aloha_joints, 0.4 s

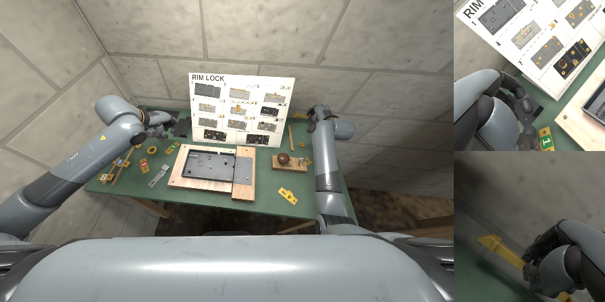R joints 10 15 11 91 14 -38 -2, 663 -425 910, 46 -8 -88, 88 -10 47, 0, tips 19 53 117, 26 70 127, 6 68 128, -13 37 59. L joints 8 61 -19 131 47 -68 24, 506 224 982, -1 1 -100, -91 42 1, 6, tips 17 -30 108, 25 -62 109, 6 -44 75, -13 -40 67. Torso joints 709. Base. Camera 120 -1 1451, 55 -1 -84, -1 -100 0
[0.136, 1.060, -0.331, 2.291, 0.818, -1.187, 0.419, 0.07, 0.017, -0.030, 0.108, 0.025, -0.062, 0.109, 0.006, -0.044, 0.075, -0.013, -0.040, 0.067, 0.178, 0.261, 0.200, 1.580, 0.238, -0.664, -0.034, 0.00, 0.019, 0.053, 0.117, 0.026, 0.070, 0.127, 0.006, 0.068, 0.128, -0.013, 0.037, 0.059, 0.709, 0.000, 0.000, 0.000]

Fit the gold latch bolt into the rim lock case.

[0.134, 1.061, -0.329, 2.292, 0.818, -1.186, 0.419, 0.07, 0.017, -0.030, 0.108, 0.025, -0.062, 0.109, 0.006, -0.044, 0.075, -0.013, -0.040, 0.067, 0.184, 0.280, 0.195, 1.566, 0.276, -0.652, -0.049, 0.00, 0.020, 0.064, 0.110, 0.025, 0.063, 0.126, 0.006, 0.061, 0.125, -0.013, 0.038, 0.060, 0.709, 0.000, 0.000, 0.000]
